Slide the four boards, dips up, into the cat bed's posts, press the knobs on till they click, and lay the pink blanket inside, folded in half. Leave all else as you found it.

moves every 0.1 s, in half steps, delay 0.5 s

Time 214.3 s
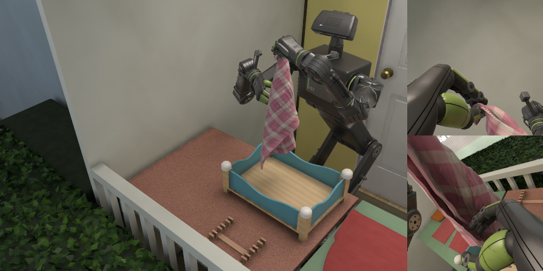C535 R565713610585533459454507412035t515521624i524571625m506572625r490540566l479539560e536757699 L559655593460559570530581449000t517463625i526451625m508452626r490457556l478458551e626703565

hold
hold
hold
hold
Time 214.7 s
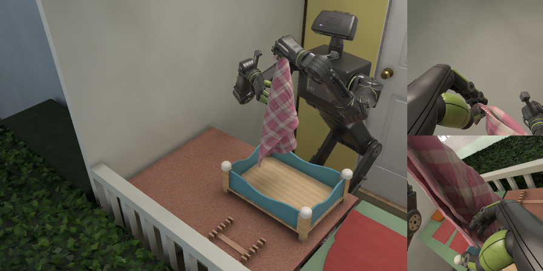C535 R565713610585533459454507412035t515521624i524571625m506572625r490540566l479539560e536757699 L559655593460559570530581449000t517463625i526451625m508452626r490457556l478458551e626703565

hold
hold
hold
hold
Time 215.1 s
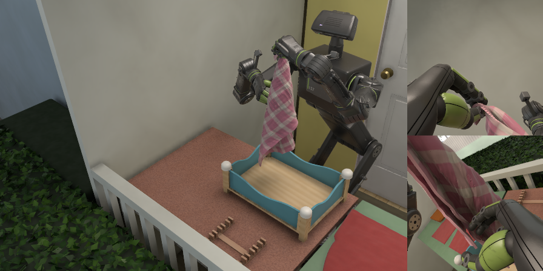C535 R565713610585533459454507412035t515521624i524571625m506572625r490540566l479539560e536757699 L559655593460559570530581449000t517463625i526451625m508452626r490457556l478458551e626703565

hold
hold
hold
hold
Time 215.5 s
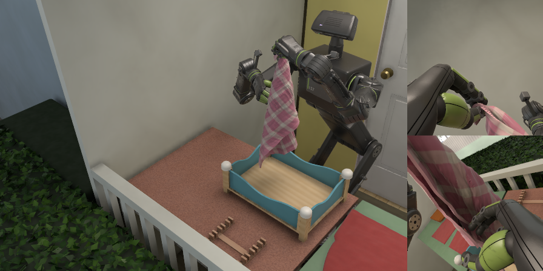C535 R565713610585533459454507412035t515521624i524571625m506572625r490540566l479539560e536757699 L559655593460559570530581449000t517463625i526451625m508452626r490457556l478458551e626703565

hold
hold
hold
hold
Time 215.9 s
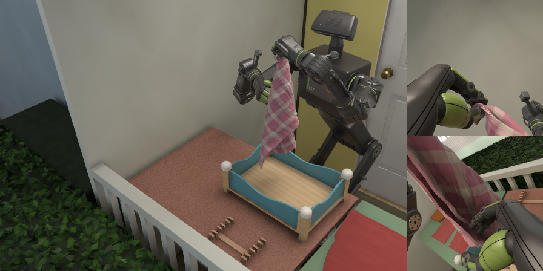C535 R565713610585533459454507412035t515521624i524571625m506572625r490540566l479539560e536757699 L559655593460559570530581449000t517463625i526451625m508452626r490457556l478458551e626703565

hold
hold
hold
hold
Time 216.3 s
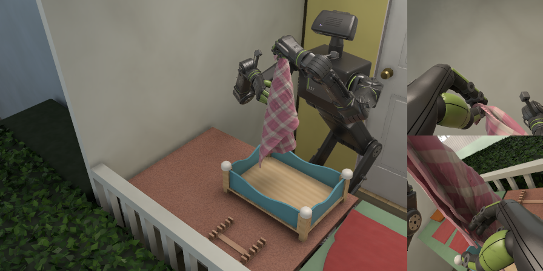C535 R565713610585533459454507412035t515521624i524571625m506572625r490540566l479539560e536757699 L559655593460559570530581449000t517463625i526451625m508452626r490457556l478458551e626703565

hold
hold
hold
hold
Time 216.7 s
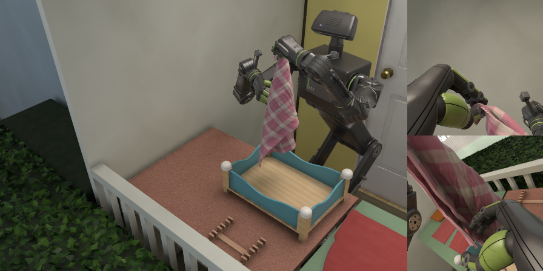C535 R565713610585533459454507412035t515521624i524571625m506572625r490540566l479539560e536757699 L559655593460559570530581449000t517463625i526451625m508452626r490457556l478458551e626703565

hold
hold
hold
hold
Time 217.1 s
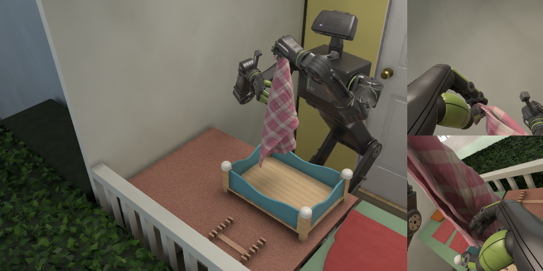C535 R565713610585533459454507412035t515521624i524571625m506572625r490540566l479539560e536757699 L559655593460559570530581449000t517463625i526451625m508452626r490457556l478458551e626703565

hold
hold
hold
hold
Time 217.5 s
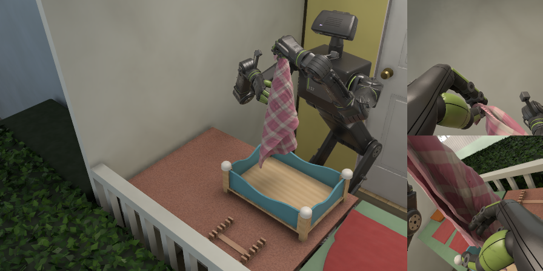C535 R565713610585533459454507412035t515521624i524571625m506572625r490540566l479539560e536757699 L559655593460559570530581449000t517463625i526451625m508452626r490457556l478458551e626703565

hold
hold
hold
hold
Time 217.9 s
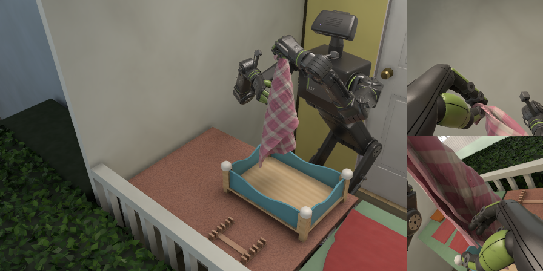C535 R565713610585533459454507412035t515521624i524571625m506572625r490540566l479539560e536757699 L559655593460559570530581449000t517463625i526451625m508452626r490457556l478458551e626703565

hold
R496496506
R491494511
R487492513
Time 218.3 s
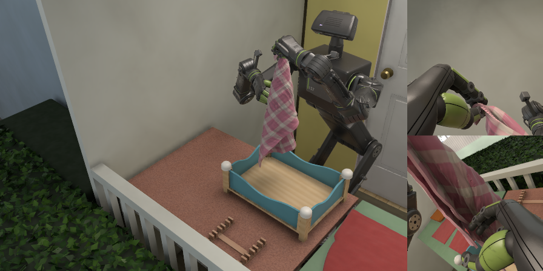C535 R565713610585533459454507412035t515521624i524571625m506572625r490540566l479539560e536757699 L559655593460559570530581449000t517463625i526451625m508452626r490457556l478458551e626703565

R487492513
R487492513
R487492513
R487492513
R487492513
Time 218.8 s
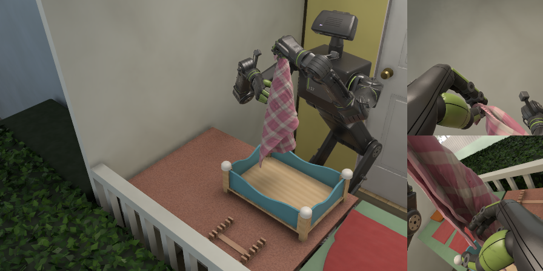C535 R564712611585533458454507412035t515521624i524571625m506572625r490540566l479539560e535756700 L559655593460559570530581449000t517463625i526451625m508452626r490457556l478458551e626703565

R489492513
R491492513
R495494508
hold
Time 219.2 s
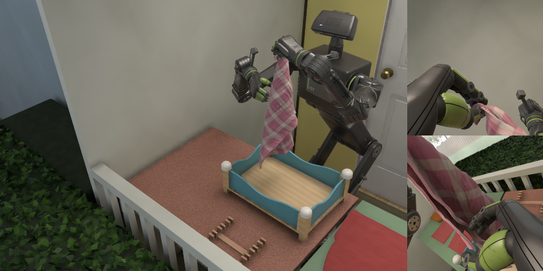C535 R561711613585533459454507412035t515521624i524571625m506572625r490540566l479539560e535756701 L559655593460559570530581449000t517463625i526451625m508452626r490457556l478458551e626703565

hold
hold
hold
hold
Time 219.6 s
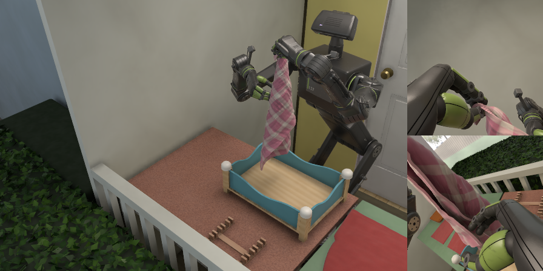C535 R558709616585533459454507412035t515521624i524571625m506572625r490540566l479539560e534755703 L559655593460559570530581449000t517463625i526451625m508452626r490457556l478458551e626703565

hold
hold
hold
hold
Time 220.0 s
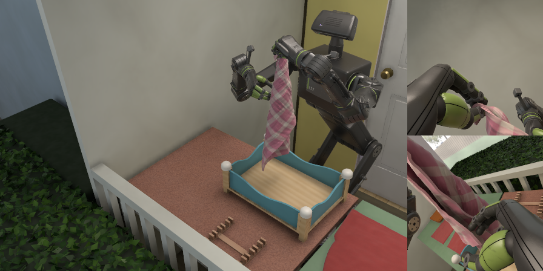C535 R558709616585533459454507412035t515521624i524571625m506572625r490540566l479539560e534755703 L559655593460559570530581449000t517463625i526451625m508452626r490457556l478458551e626703565

hold
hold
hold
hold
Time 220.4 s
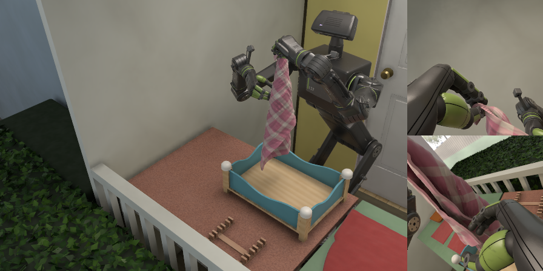C535 R558709616585533459454507412035t515521624i524571625m506572625r490540566l479539560e534755703 L559655593460559570530581449000t517463625i526451625m508452626r490457556l478458551e626703565

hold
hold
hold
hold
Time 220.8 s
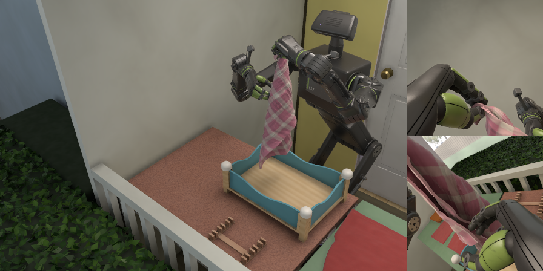C535 R558709616585533459454507412035t515521624i524571625m506572625r490540566l479539560e534755703 L559655593460559570530581449000t517463625i526451625m508452626r490457556l478458551e626703565

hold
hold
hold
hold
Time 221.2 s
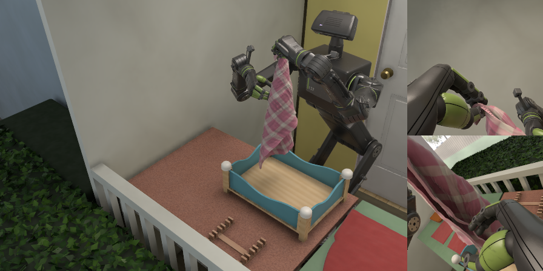C535 R558709616585533459454507412035t515521624i524571625m506572625r490540566l479539560e534755703 L559655593460559570530581449000t517463625i526451625m508452626r490457556l478458551e626703565

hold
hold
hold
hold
